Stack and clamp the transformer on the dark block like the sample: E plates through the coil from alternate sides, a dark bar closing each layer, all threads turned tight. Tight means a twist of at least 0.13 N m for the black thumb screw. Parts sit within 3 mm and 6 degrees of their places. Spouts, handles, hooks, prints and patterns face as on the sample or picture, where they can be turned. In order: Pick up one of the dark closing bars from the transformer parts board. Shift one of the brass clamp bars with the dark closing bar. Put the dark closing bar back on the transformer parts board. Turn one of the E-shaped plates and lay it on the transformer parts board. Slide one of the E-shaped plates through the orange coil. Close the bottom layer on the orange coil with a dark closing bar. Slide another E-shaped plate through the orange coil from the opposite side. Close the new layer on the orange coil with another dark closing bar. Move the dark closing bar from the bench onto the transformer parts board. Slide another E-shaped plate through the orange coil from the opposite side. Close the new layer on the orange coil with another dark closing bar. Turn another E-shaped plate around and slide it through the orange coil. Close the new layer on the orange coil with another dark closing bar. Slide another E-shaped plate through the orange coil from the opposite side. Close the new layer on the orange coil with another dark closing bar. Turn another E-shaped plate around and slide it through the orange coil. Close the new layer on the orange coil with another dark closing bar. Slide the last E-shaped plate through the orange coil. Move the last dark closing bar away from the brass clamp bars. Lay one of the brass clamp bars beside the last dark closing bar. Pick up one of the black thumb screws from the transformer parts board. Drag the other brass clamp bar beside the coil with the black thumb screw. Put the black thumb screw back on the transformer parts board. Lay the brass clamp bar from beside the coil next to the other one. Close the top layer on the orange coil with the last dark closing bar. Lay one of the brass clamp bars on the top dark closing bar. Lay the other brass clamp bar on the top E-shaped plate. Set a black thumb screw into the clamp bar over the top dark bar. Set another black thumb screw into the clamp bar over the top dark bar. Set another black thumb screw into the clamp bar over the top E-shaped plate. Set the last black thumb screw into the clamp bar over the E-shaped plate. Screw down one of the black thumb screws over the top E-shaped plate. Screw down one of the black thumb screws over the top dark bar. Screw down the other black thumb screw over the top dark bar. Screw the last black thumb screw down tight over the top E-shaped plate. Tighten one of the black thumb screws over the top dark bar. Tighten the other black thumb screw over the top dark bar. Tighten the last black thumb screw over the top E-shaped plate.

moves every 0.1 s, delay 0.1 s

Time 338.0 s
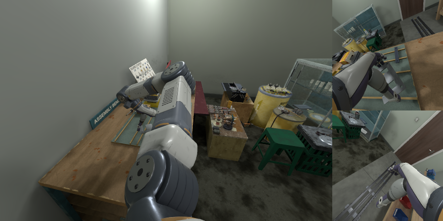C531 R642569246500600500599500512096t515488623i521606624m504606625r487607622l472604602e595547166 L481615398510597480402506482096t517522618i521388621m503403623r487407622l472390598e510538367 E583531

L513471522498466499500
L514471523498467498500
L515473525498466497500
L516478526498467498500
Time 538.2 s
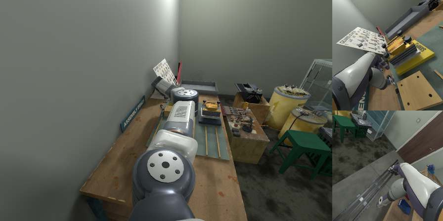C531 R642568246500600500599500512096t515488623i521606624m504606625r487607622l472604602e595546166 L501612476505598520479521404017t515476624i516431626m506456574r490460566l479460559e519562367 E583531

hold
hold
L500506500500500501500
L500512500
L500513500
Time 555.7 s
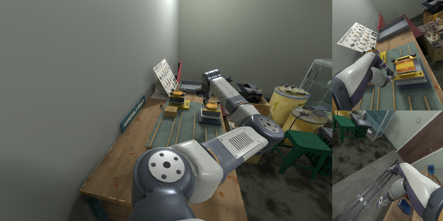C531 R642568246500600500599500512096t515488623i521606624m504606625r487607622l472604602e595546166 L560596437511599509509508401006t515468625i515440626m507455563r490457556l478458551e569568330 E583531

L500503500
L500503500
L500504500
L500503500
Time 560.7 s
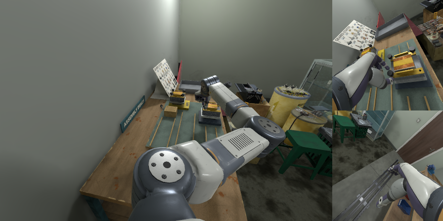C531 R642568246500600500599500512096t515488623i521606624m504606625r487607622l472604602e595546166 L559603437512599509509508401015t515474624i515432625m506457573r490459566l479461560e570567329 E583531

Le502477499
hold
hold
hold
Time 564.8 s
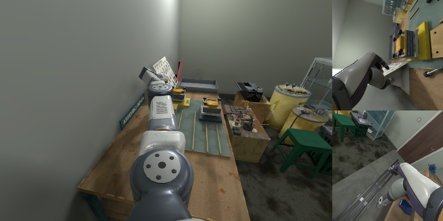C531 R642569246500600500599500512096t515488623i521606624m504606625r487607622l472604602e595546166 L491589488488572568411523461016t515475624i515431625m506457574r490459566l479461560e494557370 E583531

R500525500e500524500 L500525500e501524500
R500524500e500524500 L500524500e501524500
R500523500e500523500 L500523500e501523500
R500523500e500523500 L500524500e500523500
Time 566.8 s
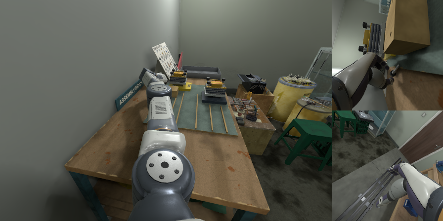C531 R642568246500600500599500512096t515488623i521606624m504606625r487607622l472604602e595546166 L491591488489573568411523460016t515475624i515431625m506457574r490459566l479461560e493558370 E583531

L501506500
hold
Lt501500500
hold
hold
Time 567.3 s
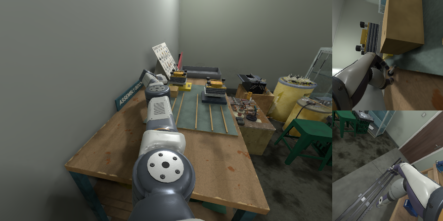C531 R642568246500600500599500512096t515488623i521606624m504606625r487607622l472604602e595546167 L491593488489573568411523460016t514475624i515431625m506457574r490459566l479461560e492559370 E583531

Lt502495500i500504500
Lt501495500
hold
L500501500t501496500i500504500
L500501500t501496500i500504500
Li500504500
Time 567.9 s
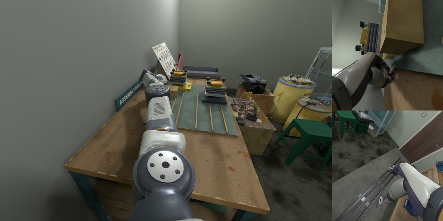C531 R642568246500600500599500512096t515488623i521606624m504606625r487607622l472604602e595546166 L491593488489573568411523460009t515470624i515435625m506457574r490459566l479461560e492559370 E583531

Lt501500500i500501500
Lt501496499i501505499m500500499r500500498l500500499
Lt501495498i501505498m500500497r500500497l500500497
Lt501494498i501506498
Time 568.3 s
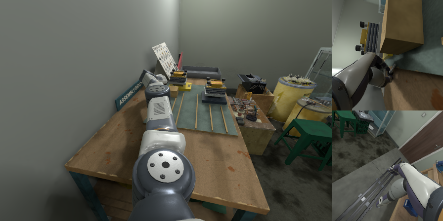C531 R642568246500600500599500512096t515488623i521606624m504606625r487607622l472604602e595546167 L491593488489573568411523460007t515469624i515437626m506457574r490459566l479461559e492559370 E583531

Li500505499m500500497r500500497
Lt501496499i500504499m500500497r500500497l500499498
Lm500500497
hold
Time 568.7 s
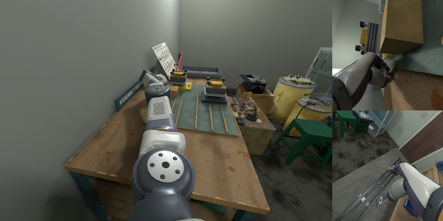C531 R642568246500600500599500512096t515488623i521606624m504606625r487607622l472604602e595546166 L491593488489573568411523460006t515468624i515437625m506456570r490459562l479460556e492559370 E583531

hold
hold
L501500500
hold
hold
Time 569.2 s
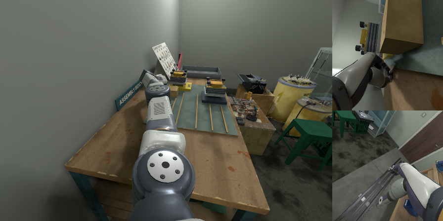C531 R642568246500600500599500512096t515488623i521606624m504606625r487607622l472604602e595546166 L491593488489573568411523460006t515468624i515437625m507456568r490459561l478460555e492559370 E583531

hold
L500497500
L501493500
L500488500
L500485500
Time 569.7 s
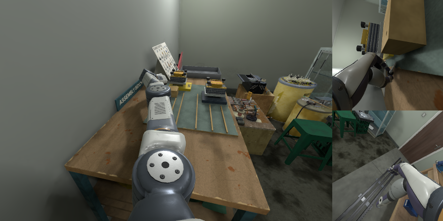C531 R642568246500600500599500512096t515488623i521606624m504606625r487607622l472604602e595546166 L491592488489573568411523460006t515468624i515437625m507456568r490459561l478460555e493558370 E583531

L500484500
L500485500
L500491500t499496499
hold
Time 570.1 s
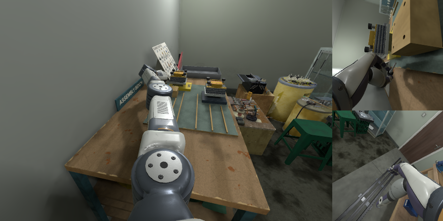C531 R642568246500600500599500512096t515488623i521606624m504606625r487607622l472604602e595546166 L491586488489573567411523460006t515468624i515437625m507456568r490459561l478460555e493557370 E583531

hold
hold
R500498500 L500499500
R500494500e500494500 L500494500e501492500
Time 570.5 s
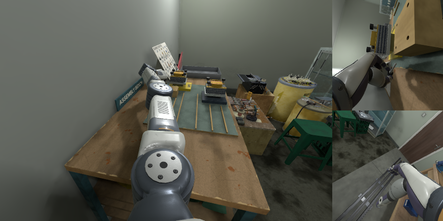C531 R642568246500600500599500512096t515488623i521606624m504606625r487607622l472604602e595546166 L491585488489573568411523460006t514468624i515437625m507456568r490459561l478460555e493557370 E583531

R500488500e500487500 L500488500e501485500
R500481500e500481500 L500481500e500479500
R500476499e500477500 L500476500e499478500
R500471500e500473501 L500471500e499475500
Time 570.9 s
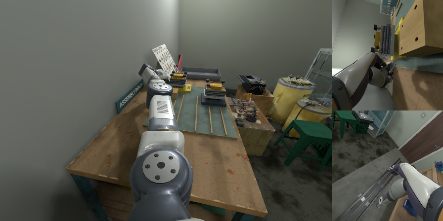C531 R642568246500600500599500512096t515488623i521606624m504606625r487607622l472604602e595546166 L491585488489573568411523460006t514468624i515437625m507456568r490459561l478460555e493556370 E583531

R500473500e500474501 L499472500e499476500
R500476500e500476500 L499476500e500476500
R500477500e500477500 L500477500e500477500
R500478500e500478500 L501477500e500477500
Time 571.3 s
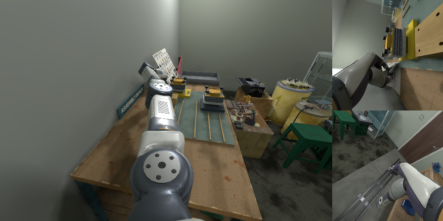C531 R642567246500600500599500512096t515488623i521606624m504606625r487607622l472604602e595545167 L491583488489573568411523460006t514468624i515437625m507456568r490459561l478460555e493556370 E583531

R500478500e500478500 L500478500e500478500
R500479500e500479500 L500479500e500478500
R500480500e500479500 L500480500e500479500
R500480500e500480500 L500479500e500480500
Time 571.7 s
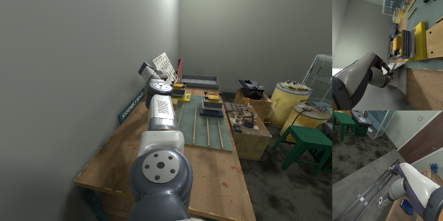C531 R642566246500600500599500512096t515488623i521606624m504606625r487607622l472604602e595545167 L491583488489573568411523460006t514468624i515437625m507456568r490459561l478460555e493556370 E583531

R500481500e500481500 L500480500e500481500
R500482500e500482500 L500482500e500481500
R500481500e500481500 L500481500e499481500
R500483500e500482500 L500483500e500482500
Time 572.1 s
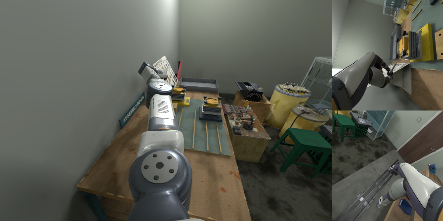C531 R642566246500600500599500512096t515488623i521606624m504606625r487607622l472604602e595545167 L491583488489573568411523460006t514468624i515437625m507456568r490459561l478460555e493556370 E583531

R500487500e500485499 L500487500e501483501
Re501491499 Le501489500
R500499500
hold
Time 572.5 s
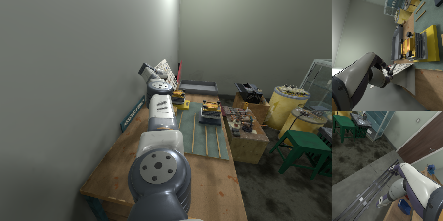C531 R642568246500600500599500512096t515488623i521606624m504606625r487607622l472604602e595546166 L491584488489573568411523460006t514468624i515437625m507456568r490459561l478460555e493556370 E583531

hold
L500499500
hold
L503498495500500501500
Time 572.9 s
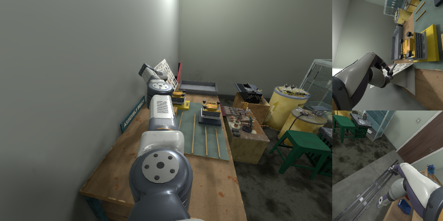C531 R642568246500600500599500512096t515488623i521606624m504606625r487607622l472604602e595546166 L491585488489573568411523460006t514468624i515437625m507456568r490459561l478460555e493556370 E583531

L508498489500501502500
L516506481501502503500
L520516472501503504500
L524524466501504504500
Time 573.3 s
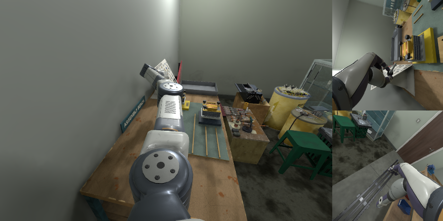C531 R642568246500600500599500512096t515488623i521606624m504606625r487607622l472604602e595546166 L494585484488572568410522462006t514468624i515437625m507456568r490459561l478460555e507556370 E583531

L526527463501504505500t501496500i501505499
L527529461501504506500i501506499r499499499l500500499
L527529461501504506500t501495499m500500499
L527529461501504505500t501494498r500499498
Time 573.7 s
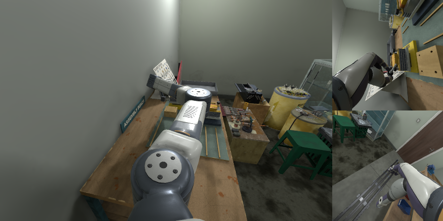C531 R642568246500600500599500512096t515488623i521606624m504606625r487607622l472604602e595546166 L505596469488569571407516468006t515468624i516438625m507456568r490459561l478460555e532560363 E583531

L527529461501504505500i501506498m500499499e539511476
L527529461502504505500e537510474
L526528462502505505500e534512472
L526528463502504505500e530521471
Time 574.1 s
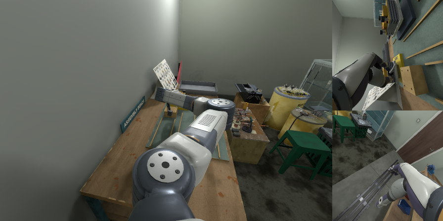C531 R642568246500600500599500512096t515488623i521606624m504606625r487607622l472604602e595546166 L516608453487566574404511474006t515468624i516438625m507456567r490458559l478460554e549566352 E583531

L526527464502504505500e528535465
L524525467502504504500t500495499i500504499e522542464
L520522471501503504500r500500501e516539466
L516519477501503503500e510533471
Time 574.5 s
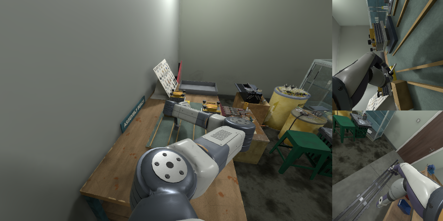C531 R642568246500600500599500512096t515488623i521606624m504606625r487607622l472604602e595546166 L526619438487563577402505480006t515468624i516438625m507456567r490458559l478460554e560578339 E583531

L513517481501502502500i501505499m500501501e507524476
L508514488501501501500e503517484
L504511494e500514490
L502509498e497514494
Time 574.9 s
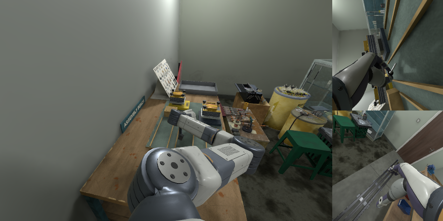C531 R642568246500600500599500512096t515488623i521606624m504606625r487607622l472604602e595546166 L532626430487561578402502483006t515468624i516438625m507456568r490458560l478460554e564589328 E583531

L501507500e496512496
L500506500e496509498
L500504500500501500500
hold
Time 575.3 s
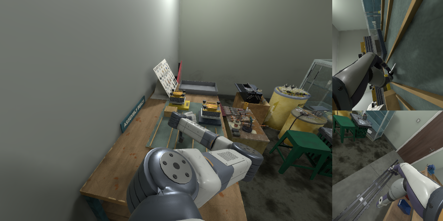C531 R642568246500600500599500512096t515488623i521606624m504606625r487607622l472604602e595546166 L532629429487561578402502483006t515468624i516438626m507457568r490458560l478460554e562594326 E583531

hold
Lt500496500i500504499
Lt500499500i500502500
Lt500501500i500499500
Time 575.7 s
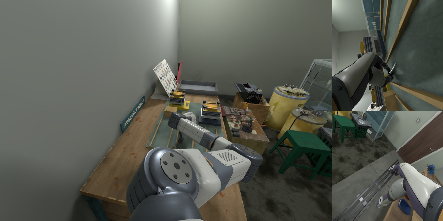C531 R642568246500600500599500512096t515488623i521606624m504606625r487607622l472604602e595546166 L532630429488561578401502484006t515468624i516438626m507457568r490458560l478460554e562594326 E583531

Lt500503500i500497500
Lt500505500i500495500
Lt500507500i500493500m500500502r500500502l500500502
Lr500502503
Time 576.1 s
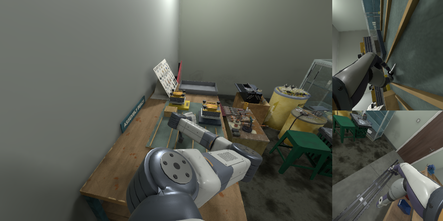C531 R642568246500600500599500512096t515488623i521606624m504606625r487607622l472604602e595546166 L532630429488561578401502484010t515471625i516435626m507457568r490458560l478460554e562594326 E583531

Lm500500502r500501504
Lm500500504r500501503l500500502
Li499500500m500500504
Lr500500502l500500502
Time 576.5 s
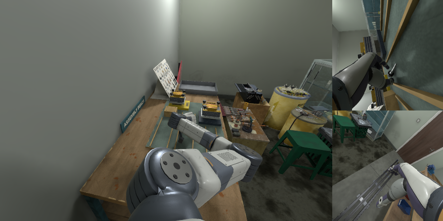C531 R642568246500600500599500512096t515488623i521606624m504606625r487607622l472604602e595546166 L532630429488561578401502484018t514476625i516429626m507457571r490460564l478460556e562594326 E583531

hold
Ll501501502
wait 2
L500494500499500500500t500499500i500502500
L500489500496500500500
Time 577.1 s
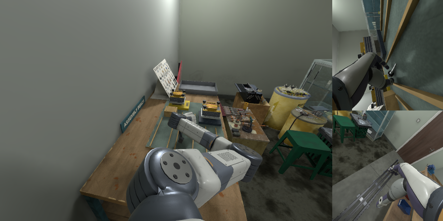C531 R642568246500600500599500512096t515488623i521606624m504606625r487607622l472604602e595546166 L532630429488561578401502484018t514476625i515429626m507457573r490460566l479461560e562594326 E583531

L500489501491501498500
L499493502485502497500e494483521
L499494503480503496500e489480528
L499494504475504496500e484479532
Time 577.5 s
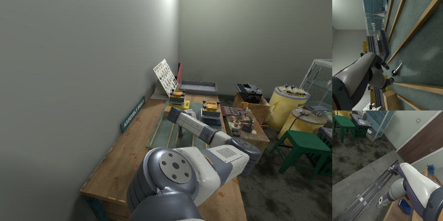C531 R642568246500600500599500512096t515488623i521606624m504606625r487607622l472604602e595546166 L532626429490570571401502485017t515475625i515431626m507457573r490460566l479461560e561590331 E583531

L499494504472504496500e478478536
L499494505470504496500
L499494505469504496500
L498495506472504497500
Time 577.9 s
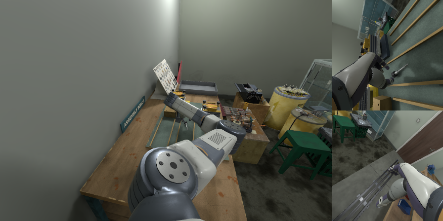C531 R642568246500600500599500512096t515488623i521606624m504606625r487607622l472604602e595546166 L533625430498592539401502489017t515475625i515431626m507457573r490460566l479461560e552581346 E583531

L499496505475504497500
L500497505478503497500
L500498504483503498500
L500500503487502499500
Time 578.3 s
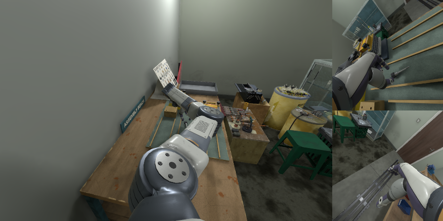C531 R642568246500600500599500512096t515488623i521606624m504606625r487607622l472604602e595546166 L532623430503600502400503494017t515475625i515431626m507457574r490460566l479461560e537575358 E583531

L500504501492501499500
L500506501
L501505501
L501503500500500500500
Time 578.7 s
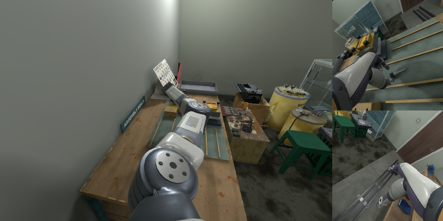C531 R642568246500600500599500512096t515488623i521606624m504606625r487607622l472604602e595546166 L532625431504599488400503495017t515475625i515431626m507457574r490460566l479461560e529573363 E583531

hold
hold
hold
L499506500499499500500
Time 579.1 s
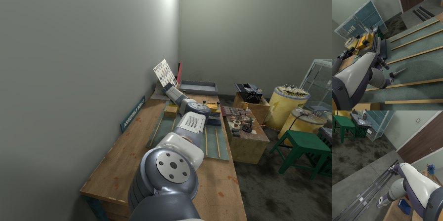C531 R642568246500600500599500512096t515488623i521606624m504606625r487607622l472604602e595546166 L532625431504599488400503495017t515475625i515431626m507457574r490460566l479461560e529573363 E583531

L497510500499497499500
L497511500
L499508500
L500505500
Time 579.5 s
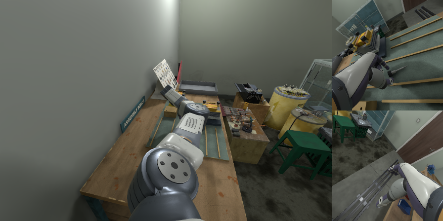C531 R642568246500600500599500512096t515488623i521606624m504606625r487607622l472604602e595546166 L531629430505599487400504492017t515475625i515431626m507457574r490460566l479461560e528575363 E583531

L500503500
hold
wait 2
Lt500495500i500507500
hold
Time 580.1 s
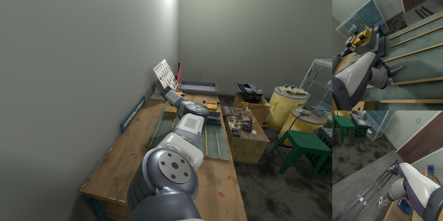C531 R642568246500600500599500512096t515488623i521606624m504606625r487607622l472604602e595546166 L531630430505599487400504493017t515475625i515431626m507457574r490460566l479461560e527576363 E583531

Lt500495500i500507500
Lt500495500i501507500
Lt500495500i501507500
Lt501499500i501504499
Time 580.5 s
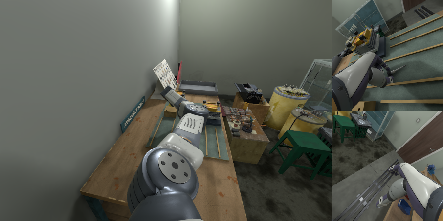C531 R642568246500600500599500512096t515488623i521606624m504606625r487607622l472604602e595546166 L531630431505599487400504493008t515470625i515438626m507457574r490460566l479461560e527576363 E583531

Lt501495498i501508497m500500499r500500499l500500499
Lt501494498m500500497r500500497l500500497
Lt500490498i501508498
Lt500491498m500500497r500500497
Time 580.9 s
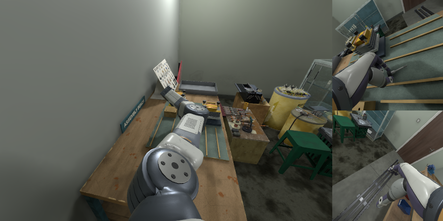C531 R642568246500600500599500512096t515488623i521606624m504606625r487607622l472604602e595546166 L531630431505599487400504493007t515471625i516440626m507456573r490460565l479461558e527576363 E583531

Lm500500497r500500497l500499498
hold
Lt501492498m500500497r500499498l500499498
L500498500
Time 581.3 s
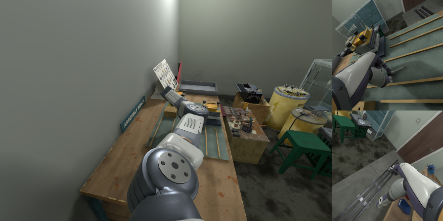C531 R642568246500600500599500512096t515488623i521606624m504606625r487607622l472604602e595546166 L531630431505599487400504493007t514469625i515439626m507456569r490460561l478460555e527576363 E583531

L500495500
L501490500r499499498l500500499
L501486500
L500484500
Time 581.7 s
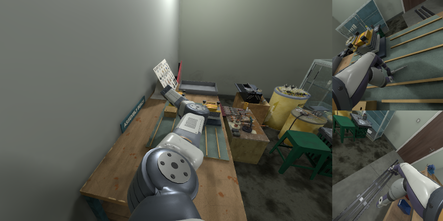C531 R642568246500600500599500512096t515488623i521606624m504606625r487607622l472604602e595546166 L531628431505599488400504493007t514469625i515439626m507456567r490459560l478459554e528575363 E583531

L499484500e503489501
L499488500
hold
L500499500
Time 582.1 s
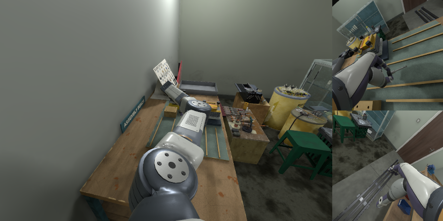C531 R642568246500600500599500512096t515488623i521606624m504606625r487607622l472604602e595546166 L531622431505599488400504493007t514469625i515439626m507456567r490458559l478459554e529571363 E583531

hold
hold
L500490500500498500500
L500478500502495500500
L500465499504490501500
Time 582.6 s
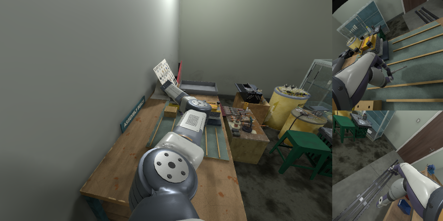C531 R642568246500600500599500512096t515488623i521606624m504606625r487607622l472604602e595546166 L531620431505599487400504492007t514469625i515439626m507456567r490458559l478459554e530570363 E583531

L501457498505486501500
L499451499505483501500
L495450502505482502500
L484457509506482503500
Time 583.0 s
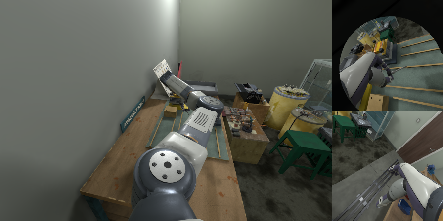C531 R642568246500600500599500512096t515488623i521606624m504606625r487607622l472604602e595546166 L531603431505600495404504474007t514469625i515439626m507456567r490458559l478459554e539565359 E583531

L472467516506482503500
L463482522505482503500t502492498e487489508
L457493526505482503500e482495509
L456499527505482503500e480501509
